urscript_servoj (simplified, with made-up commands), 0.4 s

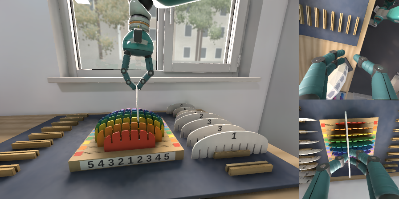R joints 125 19 -74 64 101 -91 -38, 507 128 197, -2 7 -100, -34 94 7, 0, tips 0 -9 145, 12 7 146, -12 7 146. L joints 126 143 -80 130 -69 103 -138, 244 477 259, 5 2 -100, -90 -44 -6, 20, tips 0 19 145, 12 -18 147, -12 -18 147. Torso joints 400. Base. Head 12 12. Camera 189 19 220, 96 20 -21, 21 -98 0
right: servoj([2.1828, 0.3393, -1.2970, 1.1161, 1.7632, -1.5880, -0.6601])
right: rq_move(255)
right: set_thumb([0.000, -0.009, 0.145])
right: set_index([0.012, 0.007, 0.146])
right: set_middle([-0.012, 0.007, 0.146])
left: servoj([2.1937, 2.5039, -1.3941, 2.2701, -1.1974, 1.8047, -2.4067])
left: rq_move(215)
left: set_thumb([0.000, 0.019, 0.145])
left: set_index([0.012, -0.018, 0.147])
left: set_middle([-0.012, -0.018, 0.147])
set_torso([0.400])
set_base([0.000, 0.000, 0.0000])
set_head([0.2065, 0.2076])

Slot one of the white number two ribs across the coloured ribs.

right: servoj([2.1540, 0.3449, -1.3052, 1.1424, 1.7440, -1.5659, -0.6503])
right: set_thumb([0.000, -0.001, 0.142])
right: set_index([0.012, 0.001, 0.144])
right: set_middle([-0.012, 0.001, 0.144])
left: rq_move(214)
set_base([0.000, 0.000, -0.0001])
